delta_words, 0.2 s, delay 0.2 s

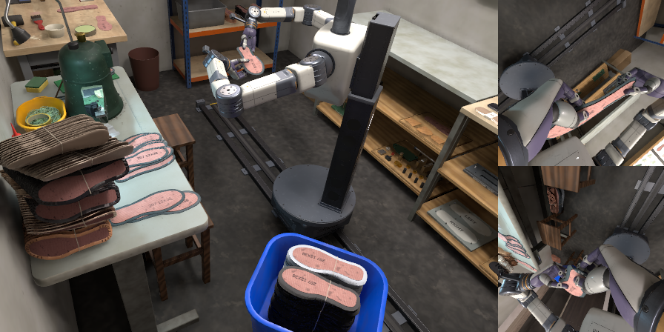R 21 780 1775, -5 -1 -100, -14 99 -1, 0, tips 15 38 124, 21 53 125, 4 52 124, -12 48 121, -27 50 110. L 36 794 1655, 80 -12 59, 4 -97 -24, 0, tips 15 -37 124, 21 -51 126, 4 -50 123, -12 -47 122, -28 -49 110. Base. Camera 1706, 4 65 76, 100 -6 0

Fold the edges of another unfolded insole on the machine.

R right 0 open 2t500498500i500502500m500503500r500503500l500503500 L right 0 tipaway 0t501482493i499509496m500501499r500502499l500500500 B500500500
